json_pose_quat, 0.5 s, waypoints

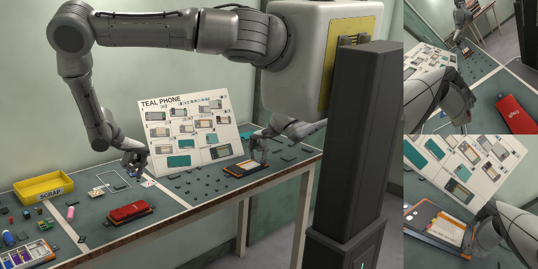R 398 -217 34, 1 0 -100, 99 -14 1, 25, tips 14 22 134, 16 79 135, 7 48 80, -11 43 72. L 468 301 97, 0 -1 -100, 3 100 -1, 0, tips 22 -48 87, 19 -51 134, 7 -47 80, -11 -44 71. Base. Camera -518 901 697, 69 -62 -37, -66 -75 2
{"right": {"position": [0.398, -0.217, 0.034], "rotation": [0.005, 0.755, 0.655, 0.004], "gripper": 0.025, "thumb": [0.014, 0.022, 0.134], "index": [0.016, 0.079, 0.135], "middle": [0.007, 0.048, 0.080], "ring": [-0.011, 0.043, 0.072]}, "left": {"position": [0.468, 0.301, 0.097], "rotation": [0.002, -0.017, -1.000, 0.003], "gripper": 0.000, "thumb": [0.022, -0.048, 0.087], "index": [0.019, -0.051, 0.134], "middle": [0.007, -0.047, 0.080], "ring": [-0.011, -0.044, 0.071]}, "base": [0.000, 0.000, 0.000]}

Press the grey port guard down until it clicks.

{"right": {"position": [0.398, -0.218, 0.042], "rotation": [0.006, 0.756, 0.654, 0.004], "gripper": 0.024, "thumb": [0.014, 0.023, 0.135]}, "left": {"position": [0.469, 0.301, 0.097], "thumb": [0.023, -0.048, 0.087], "index": [0.019, -0.051, 0.135], "ring": [-0.011, -0.043, 0.071]}}
